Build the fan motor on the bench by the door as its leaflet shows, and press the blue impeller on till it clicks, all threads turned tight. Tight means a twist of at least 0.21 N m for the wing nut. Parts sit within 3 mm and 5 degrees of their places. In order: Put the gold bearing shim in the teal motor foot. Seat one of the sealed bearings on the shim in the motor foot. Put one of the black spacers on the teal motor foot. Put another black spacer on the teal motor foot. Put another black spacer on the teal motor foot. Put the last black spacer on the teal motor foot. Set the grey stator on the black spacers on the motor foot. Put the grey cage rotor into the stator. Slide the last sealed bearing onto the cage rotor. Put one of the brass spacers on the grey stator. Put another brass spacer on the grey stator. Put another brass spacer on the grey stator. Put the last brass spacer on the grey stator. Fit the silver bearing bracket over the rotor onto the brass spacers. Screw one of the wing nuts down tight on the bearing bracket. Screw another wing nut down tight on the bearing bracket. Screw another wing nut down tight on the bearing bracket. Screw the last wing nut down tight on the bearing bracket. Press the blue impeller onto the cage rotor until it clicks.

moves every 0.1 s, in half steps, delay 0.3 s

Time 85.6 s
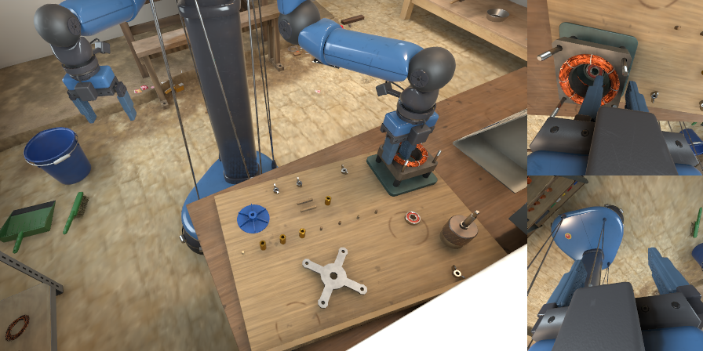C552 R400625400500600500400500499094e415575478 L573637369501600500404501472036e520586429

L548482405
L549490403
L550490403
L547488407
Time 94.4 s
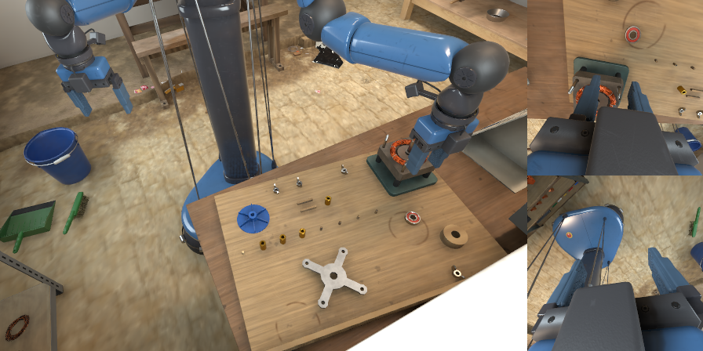C552 R400620400500600500400500499094e415569478 L579634349500600500404500472044e531577413

L496528466
L498516482
hold
hold
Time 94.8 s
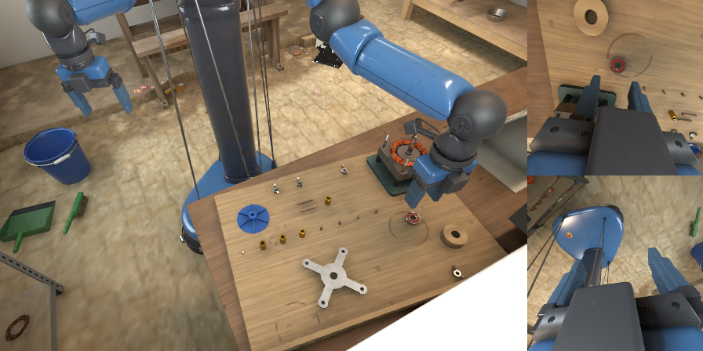C552 R400620400500600500400500499094e415569478 L578644338500600500404500472044e535573404

hold
hold
L500512500
L500528500
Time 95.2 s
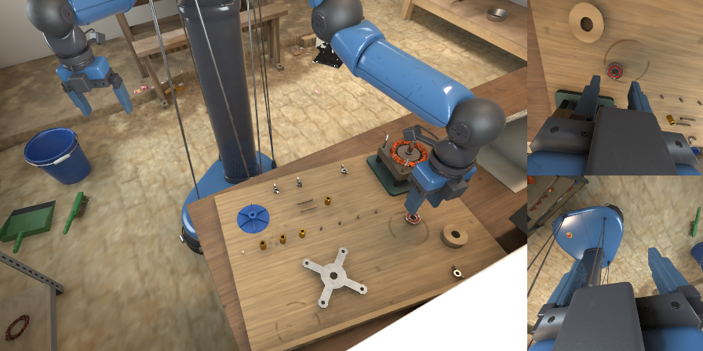C552 R400620400500600500400500499094e415569478 L578644337500600500404500472044e535573403

L500544500
L502554501
L502546501
L500530500500500500484
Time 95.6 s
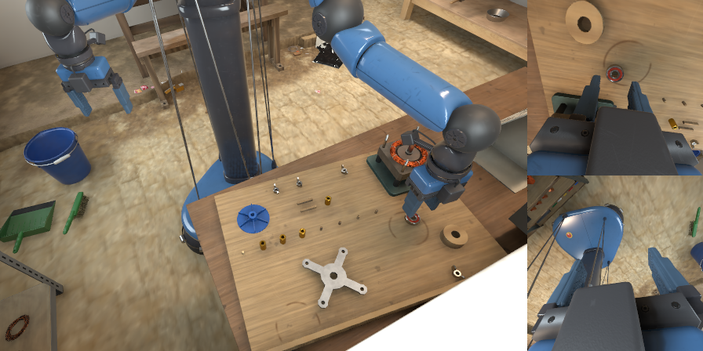C552 R400620400500600500400500499094e415569478 L578650337500600500404500472044e536572402

L500516500
hold
L500502500
hold
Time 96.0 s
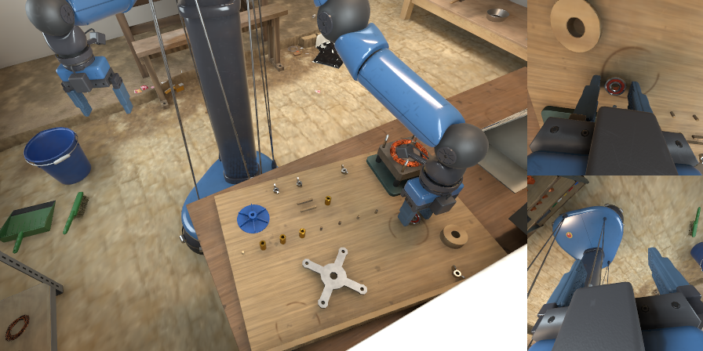C552 R400620400500600500400500499094e415569478 L578658337500600500404500472043e537571400

L500500500500500500494
hold
hold
hold
L499484502
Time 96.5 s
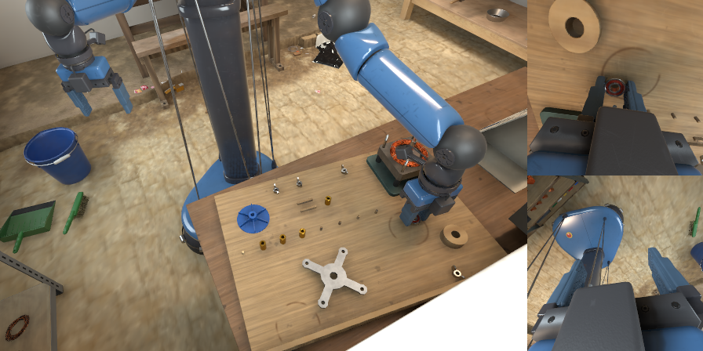C552 R400620400500600500400500499094e415569478 L578658337500600500404500472031e537571399

L500464507
L502442526
L504426541
L504416555
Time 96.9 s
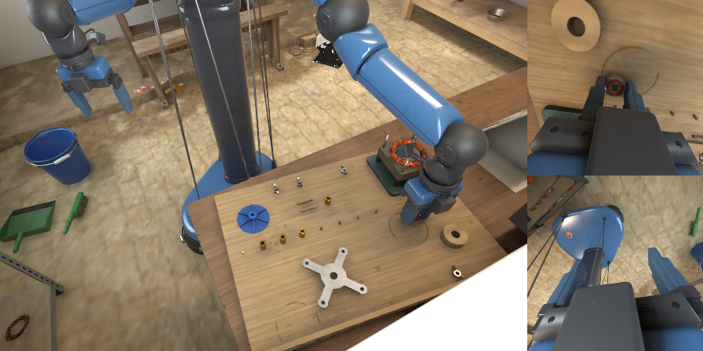C552 R400620400500600500400500499094e415569478 L578654337500600500404500472031e536572402

L506414564
L507418569
L506424574
L508442579
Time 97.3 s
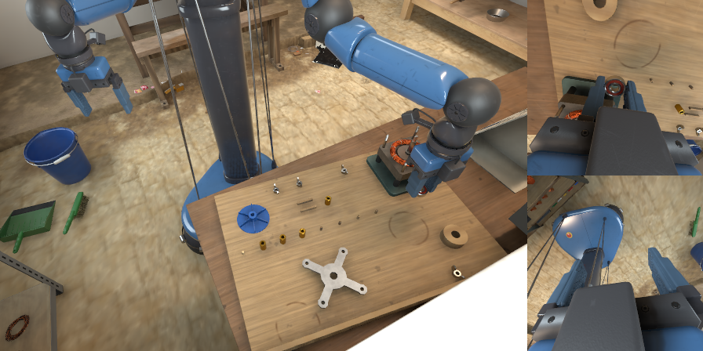C552 R400620400500600500400500499094e415569478 L579637349500600499404500472031e531577413

L508464582
L508484568
L505496547
L503500524
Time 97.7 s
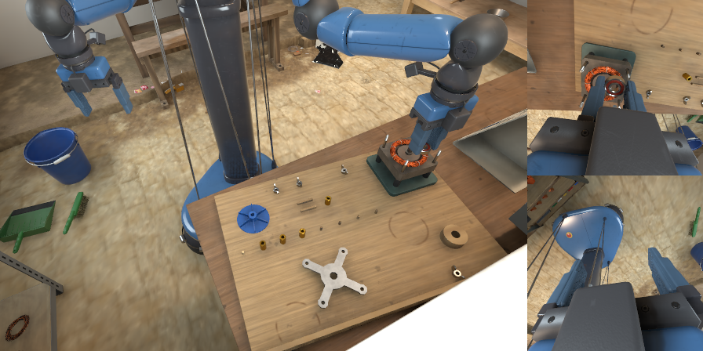C552 R400620400500600500400500499094e415569478 L581624366500600499404500472031e526580423

hold
hold
L500500500
L500502500
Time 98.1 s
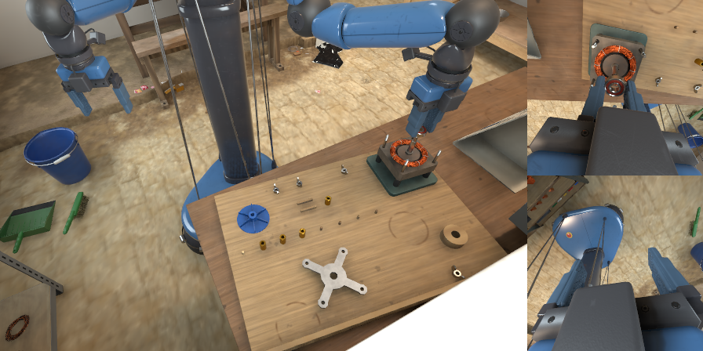C552 R400620400500600500400500499094e415569478 L581623372500600500404500472031e524580426

L499510502
L499518502
L500522500
L500522500
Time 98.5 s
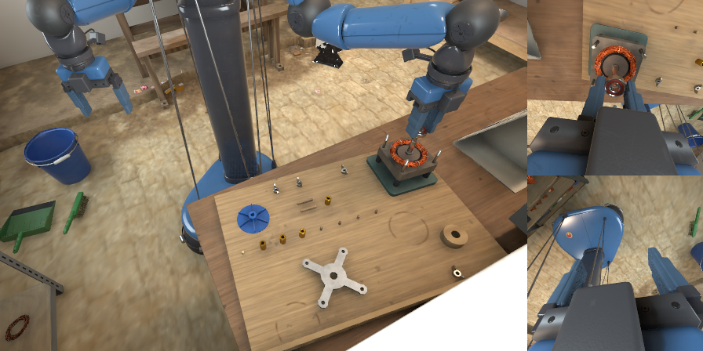C552 R400620400500600500400500499094e415569478 L581624372500600500404500472031e524580426

L500526500
L500532500
L500534500
L500534500
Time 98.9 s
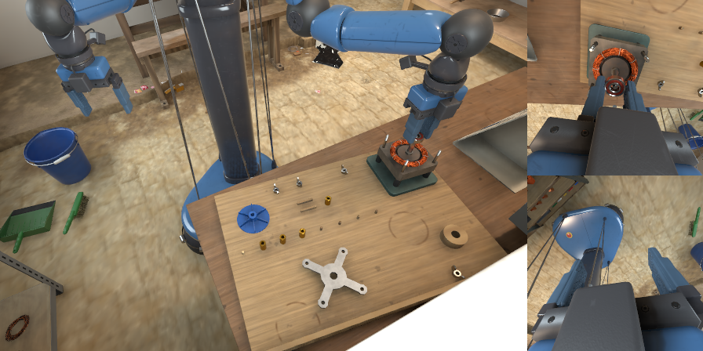C552 R400620400500600500400500499094e415569478 L581630372500600500404500472031e524580426

L500530500
L500522500
L500512500
hold
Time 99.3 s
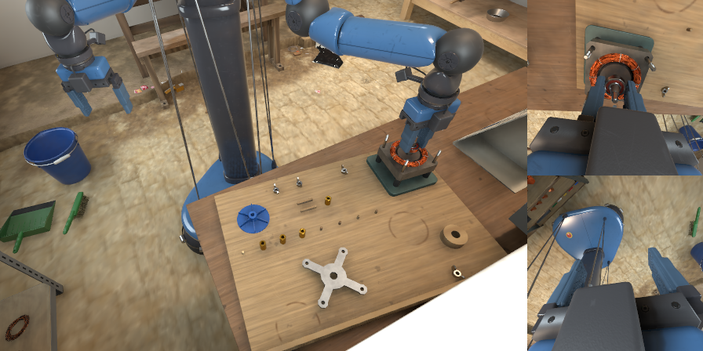C552 R400620400500600500400500499094e415569478 L581637372500600500404500472031e523580427

hold
L500500500500500500510
L500500500500500500508
hold
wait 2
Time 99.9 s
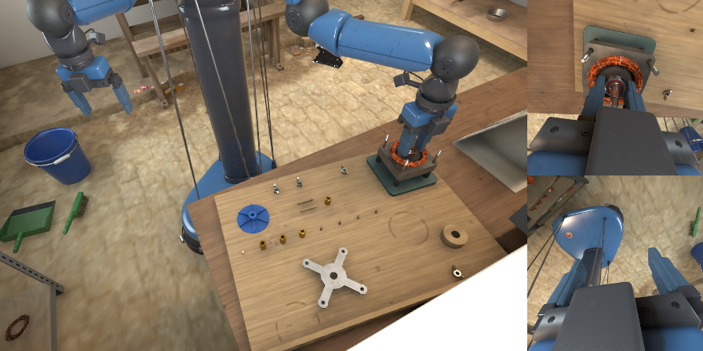C552 R400620400500600500400500499094e415569478 L581639372500600500404500472031e523580427

hold
L500492500
L500478500
L500456500
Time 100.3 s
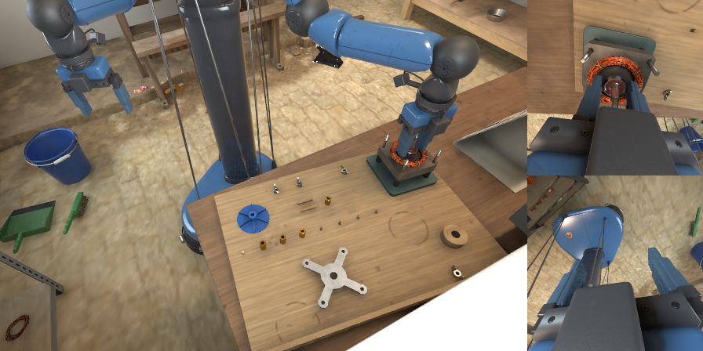C552 R400620400500600500400500499094e415569478 L581639372500600500404500472039e523580427

L497434501
L479436491500500500486
L446462476
L422494465
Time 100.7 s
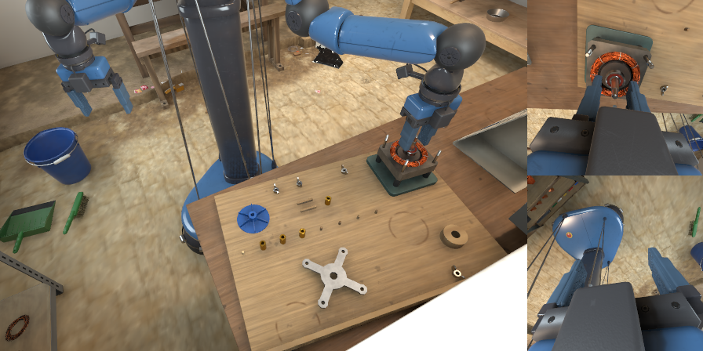C552 R400620400500600500400500499094e415569478 L581629372500600500404500472039e523580426

L414522463
L413536462
L413542462
L413544462
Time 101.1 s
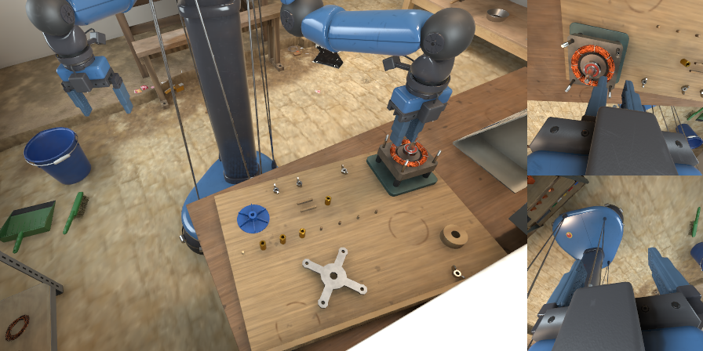C552 R400620400500600500400500499094e415569478 L566627365501600500404501472025e519581428

L414546463
L416544464
L422540465
L436532470
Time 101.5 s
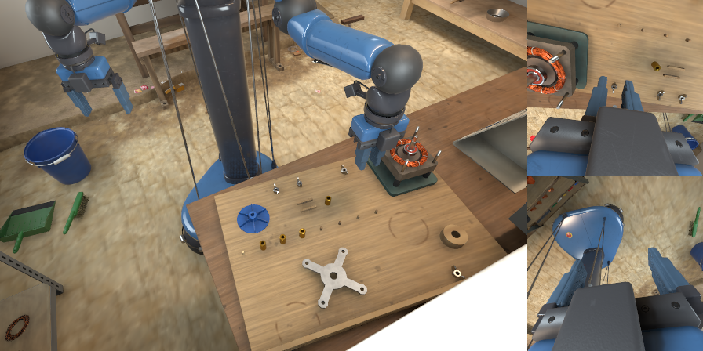C552 R400620400500600500400500499094e415569478 L547636357501600500404501472025e516581430

L454522479
L473514487
L489506495
hold
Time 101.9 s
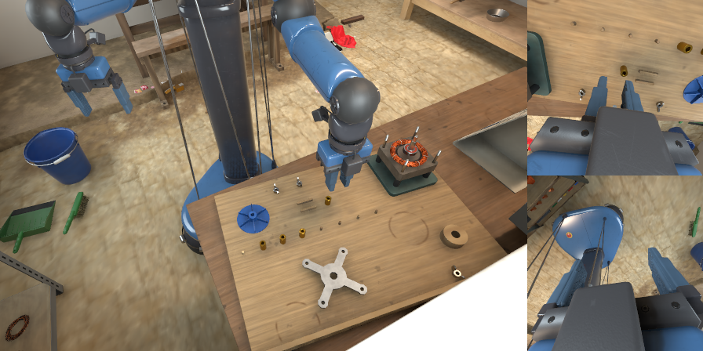C552 R400620400500600500400500499094e415569478 L533643351501600500404501472025e516581429

hold
L500510500
L498524499
L497538501
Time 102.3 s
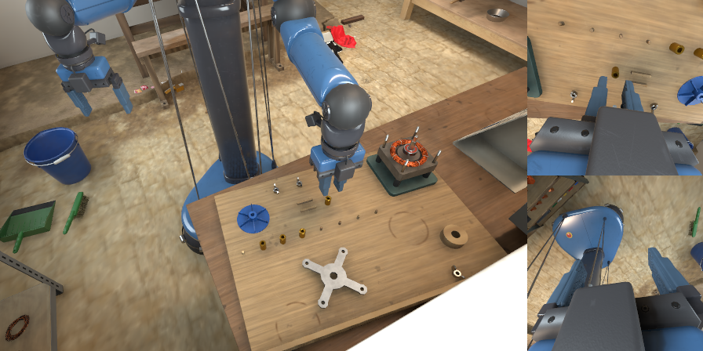C552 R400620400500600500400500499094e415569478 L532644350500600500404500472025e516581428

L497544501
L498538499
L498524499500500500484
L500512500
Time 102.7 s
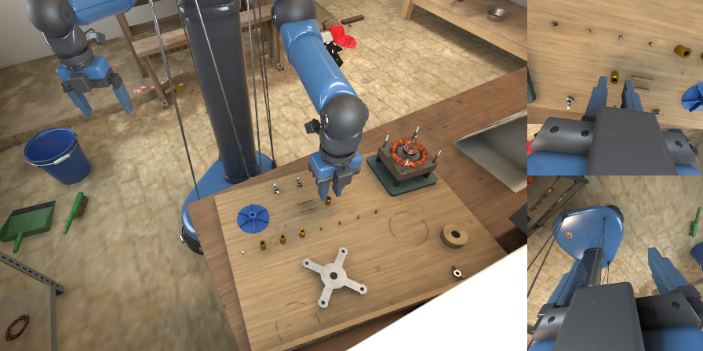C552 R400620400500600500400500499094e415569478 L532650350500600500404500472025e516581428

L501506498
hold
hold
hold
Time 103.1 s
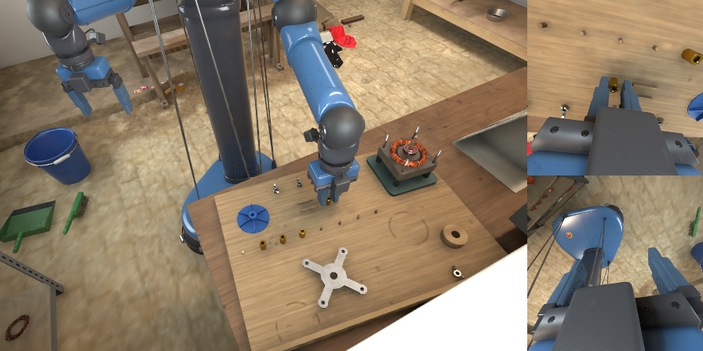C552 R400620400500600500400500499094e415569478 L531655350500600500404500472014e516581427

L499500502500500500495
L499500502500500500504
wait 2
L503486502
L508472506
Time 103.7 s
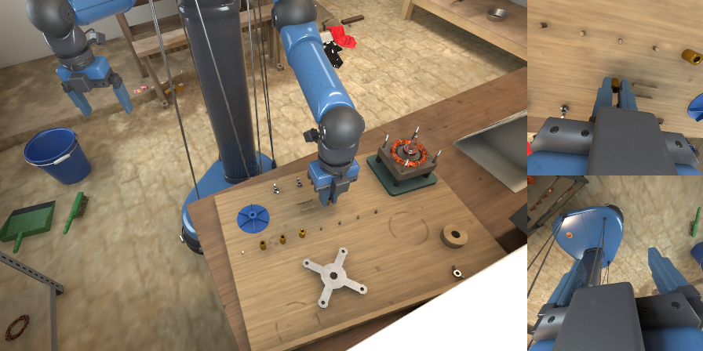C552 R400620400500600500400500499094e415569478 L531655350500600500404500472013e516581427

L524460518
L541452532
L555450544
L562450551
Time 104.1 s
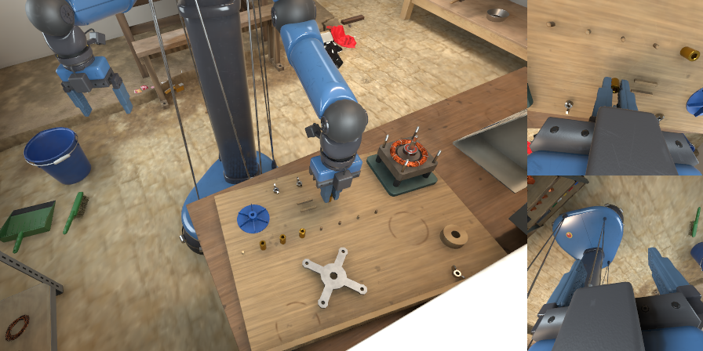C552 R400620400500600500400500499094e415569478 L534650352500600500404500472013e516581429

L566452553
L568452552
L568452552
L567452551
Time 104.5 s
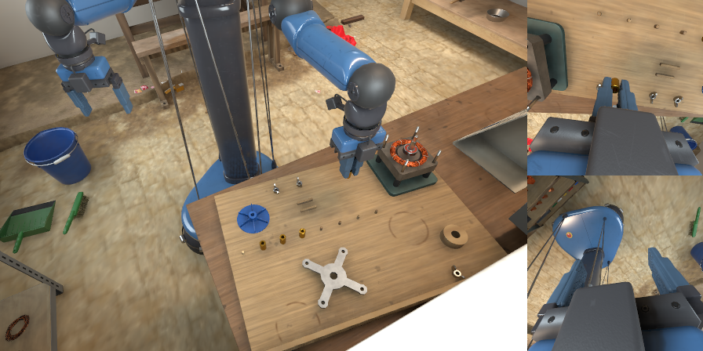C552 R400620400500600500400500499094e415569478 L547639362500600499404499472013e514581435

L563460549
L558468546
L545480534
L531492523
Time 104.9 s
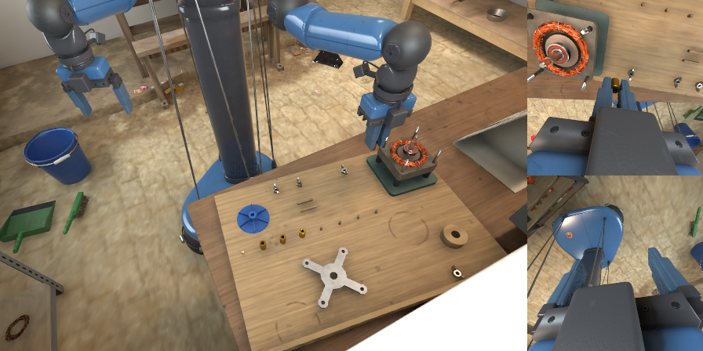C552 R400620400500600500400500499094e415569478 L562629374500600499404499472013e513581436

L517498511
hold
hold
hold
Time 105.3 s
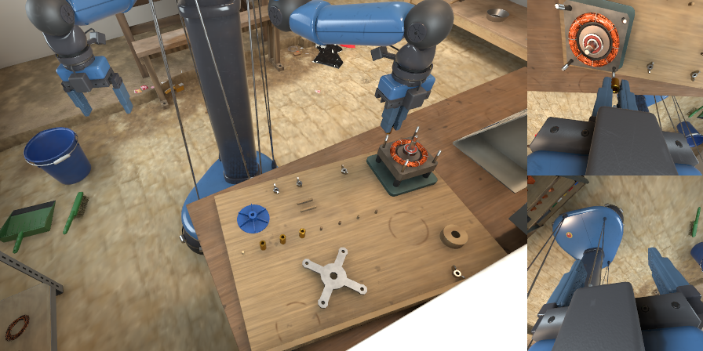C552 R400620400500600500400500499094e415569478 L569626379500600500404500472013e514581436

L500510500
L501520498
L501524498
L500524500
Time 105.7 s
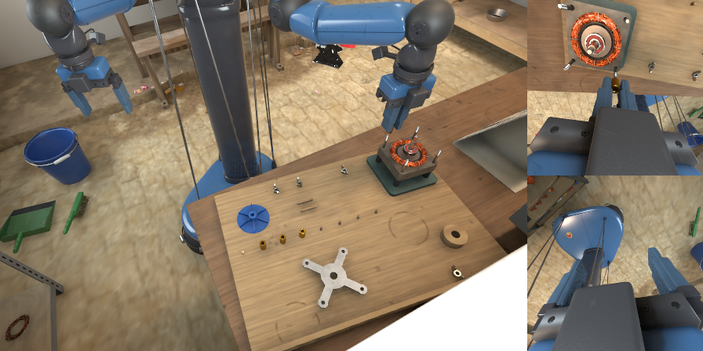C552 R400620400500600500400500499094e415569478 L569627379500600500404500472013e514581436

L500532500
L500540500
L500536500
L500524500
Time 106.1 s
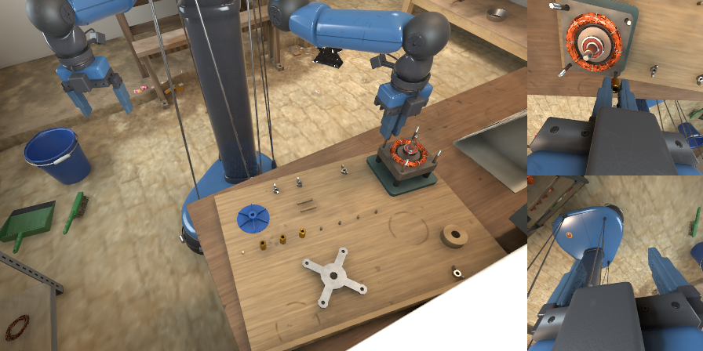C552 R400620400500600500400500499094e415569478 L569633379500600500404500472013e513581436

L500512500
hold
hold
L500502500500500500510
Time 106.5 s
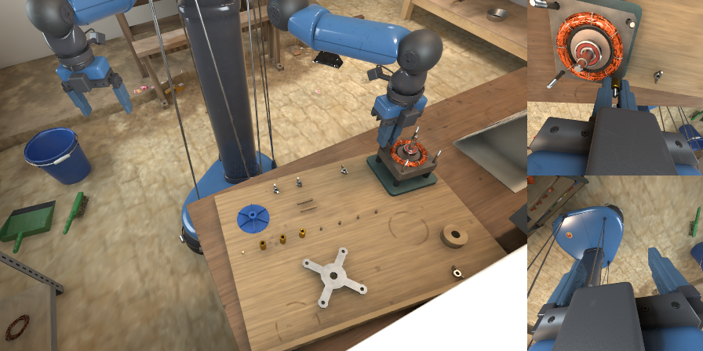C552 R400620400500600500400500499094e415569478 L569639379500600500404500472013e513581436

hold
hold
hold
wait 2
L500490500
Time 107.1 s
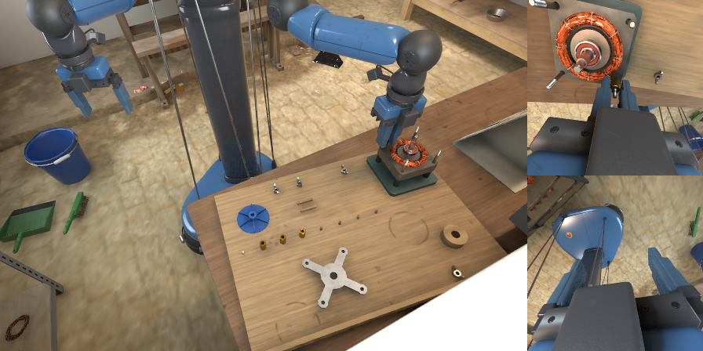C552 R400620400500600500400500499094e415569478 L569639379500600500404500472023e513581436

L500476500
L492460494
L479448481
L461462465500500500503
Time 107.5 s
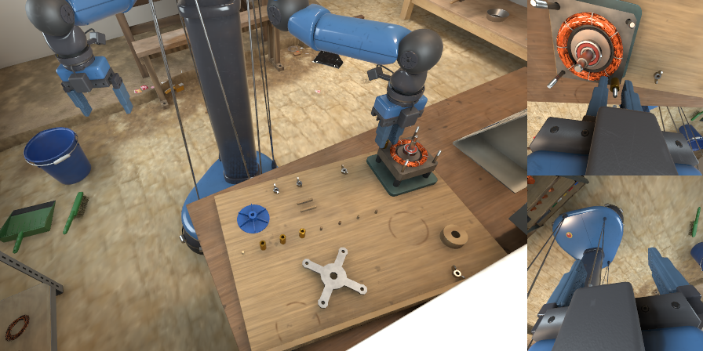C552 R400620400500600500400500499094e415569478 L569637379500600500404500472023e513581436

L442494447
L429516434
L426522430
L425522432
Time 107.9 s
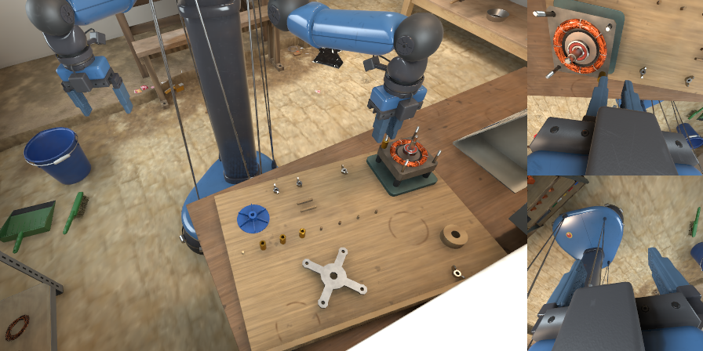C552 R400620400500600500400500499094e415569478 L560630371501600500404500472026e514581436

L425522432
L425522432
L425522432
L425522432
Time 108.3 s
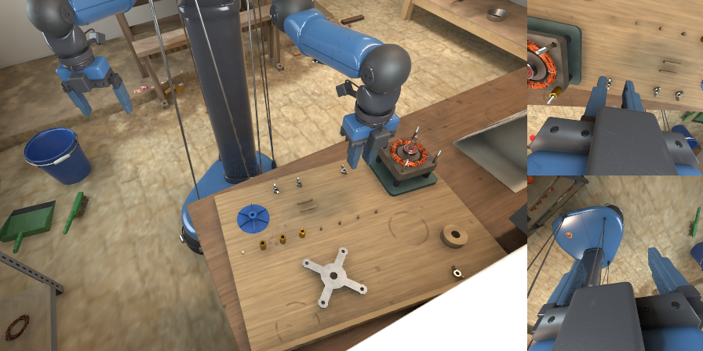C552 R400620400500600500400500499094e415569478 L544635356501600500404501472026e516581431

L425522432
L427522433
L432520436
L446516448
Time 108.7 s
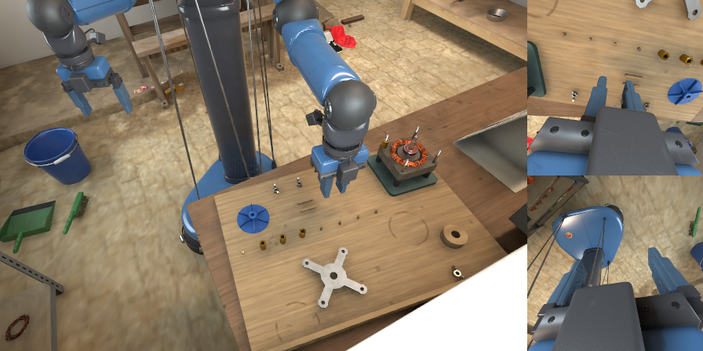C552 R400620400500600500400500499094e415569478 L528640342501600500404501472026e516580420

L462510463
L478506478
L491502492
hold
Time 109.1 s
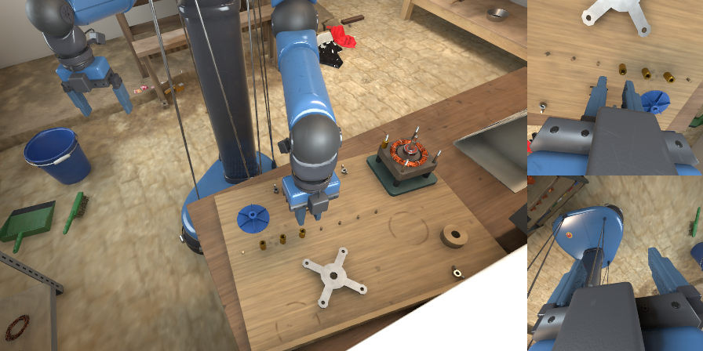C552 R400620400500600500400500499094e415569478 L515644330501600500404501472026e514578410

hold
hold
L500510500
L502524501
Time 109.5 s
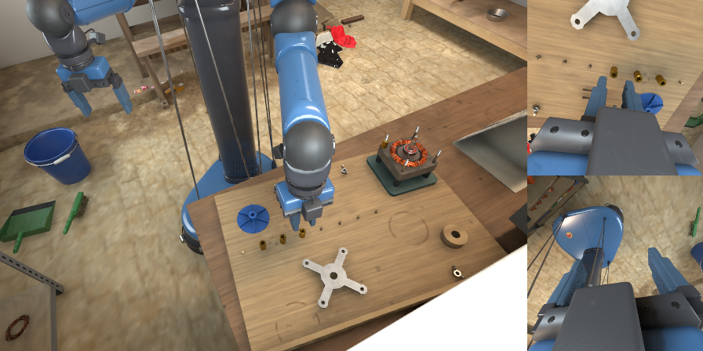C552 R400620400500600500400500499094e415569478 L514644329500600500404500472026e514577409

L502538501
L503544502
L502538501
L500526500500500500483
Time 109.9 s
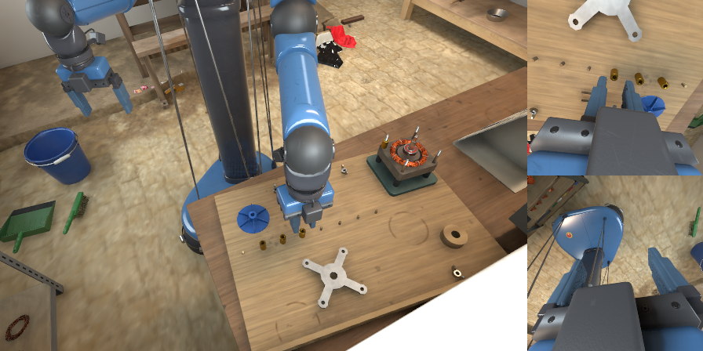C552 R400620400500600500400500499094e415569478 L514649329500600500404500472026e514577408

L500512500
L500504500
hold
L500500500
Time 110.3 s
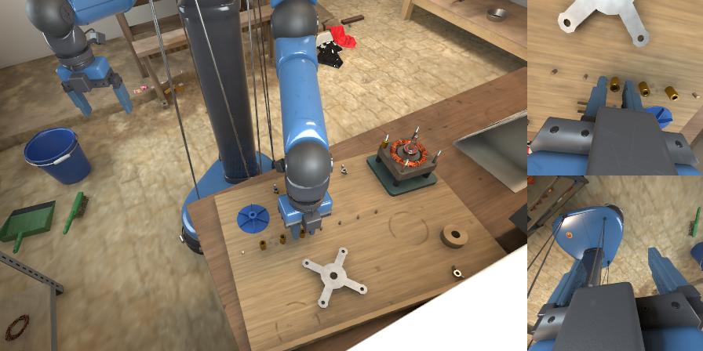C552 R400620400500600500400500499094e415569478 L515655329500600500404500472026e514577407

hold
hold
L500500500500500500495
L500500500500500500504
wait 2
L502484501
L507466504
L526452519
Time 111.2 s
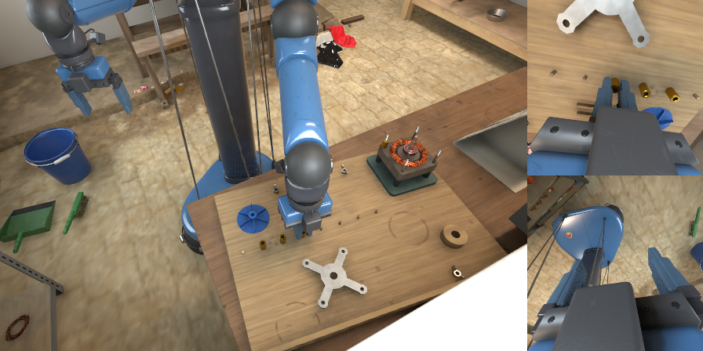C552 R400620400500600500400500499094e415569478 L515655329500600500404500472013e514577407

L550448537
L568454552
L580462560
L584468565
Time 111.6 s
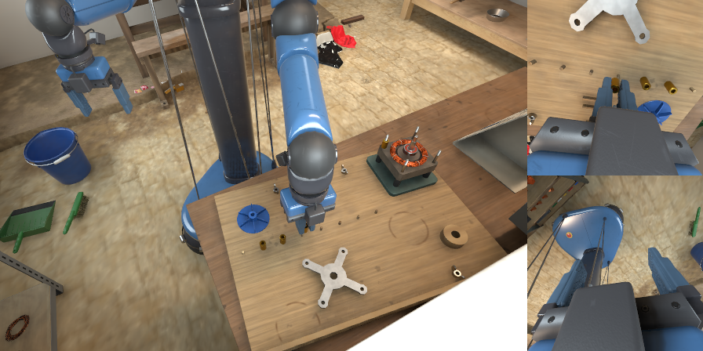C552 R400620400500600500400500499094e415569478 L519647332500600500404500472013e516579413

L585468563
L583468562
L583468562
L585468563
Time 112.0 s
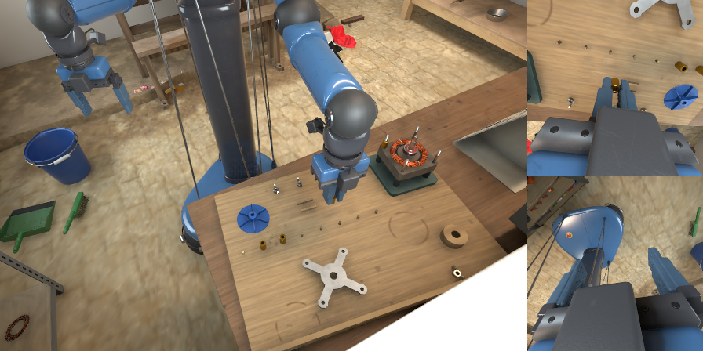C552 R400620400500600500400500499094e415569478 L536639345500600500404500472013e517581424

L585468563
L582468564
L583468562
L585470563
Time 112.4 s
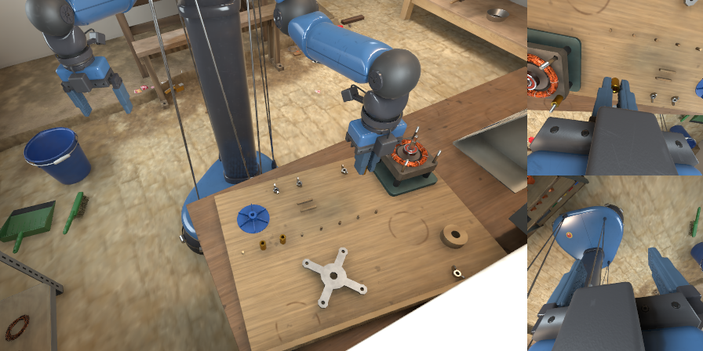C552 R400620400500600500400500499094e415569478 L554632359500600499404500472013e517581430

L585474563
L582490561
L577506558
L561510542
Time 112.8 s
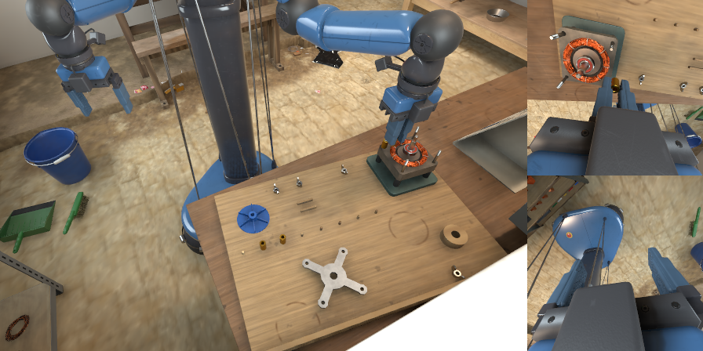C552 R400620400500600500400500499094e415569478 L573625373500600499404500472013e519581430

L539510528
L519506515
hold
hold
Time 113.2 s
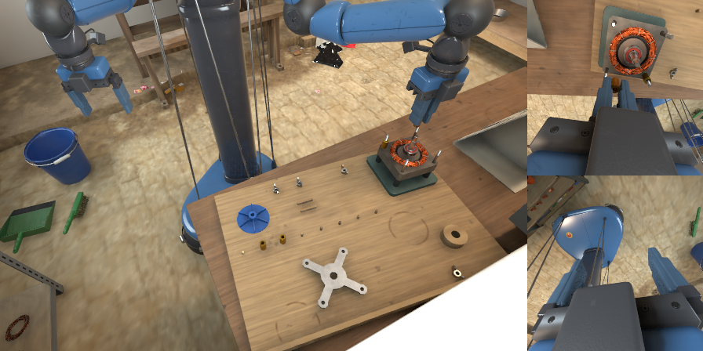C552 R400620400500600500400500499094e415569478 L587626383500600500404500472013e523581429

hold
L500510500
L501520498
L500522500
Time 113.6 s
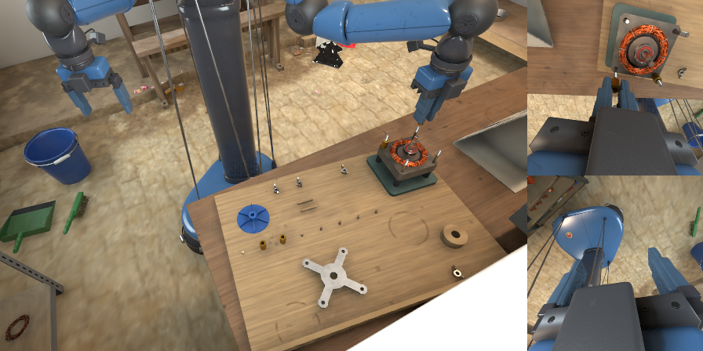C552 R400620400500600500400500499094e415569478 L588626385500600500404500472013e523581429

L500524500
L500534500
L500540500
L500534500
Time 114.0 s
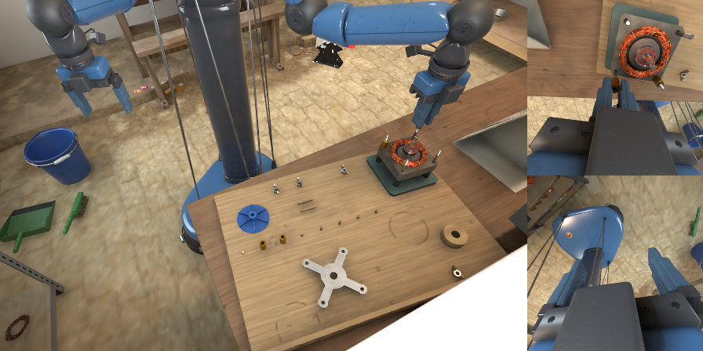C552 R400620400500600500400500499094e415569478 L588630385500600500404500472013e523581429

L500526500
L500514500
hold
hold
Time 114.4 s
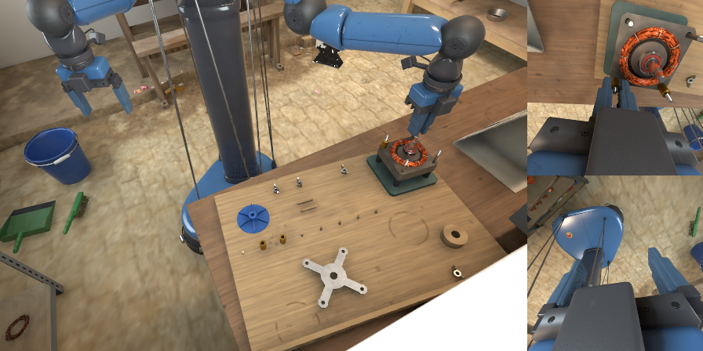C552 R400620400500600500400500499094e415569478 L588638385500600500404500472013e522581430

L500502500500500500510
hold
hold
hold
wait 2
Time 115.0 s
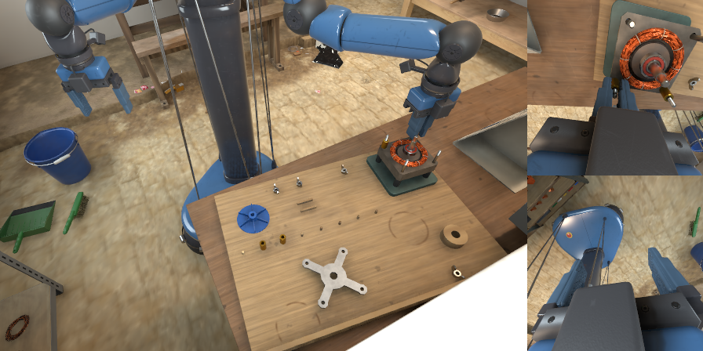C552 R400620400500600500400500499094e415569478 L588639385500600500404500472013e522581430

L500490500
L500472500
L492452494
L475434483
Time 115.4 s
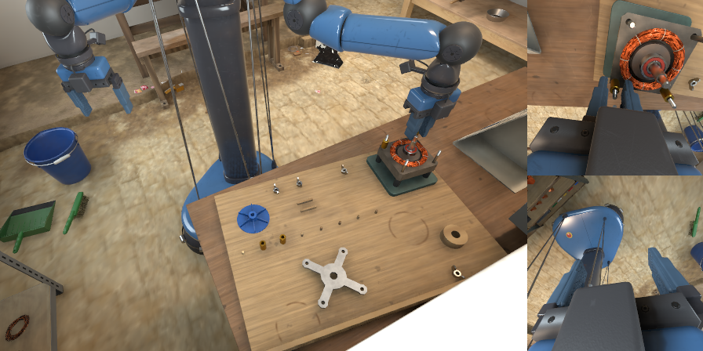C552 R400620400500600500400500499094e415569478 L588639385500600500404500472023e522581430

L454438467500500500503
L429462451
L414488441
L411506439
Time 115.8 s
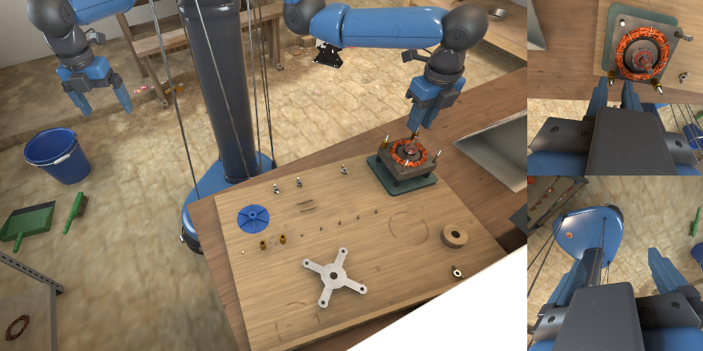C552 R400620400500600500400500499094e415569478 L586629383500600500404500472023e522581430

L411518439
L411524439
L411526439
L411526439
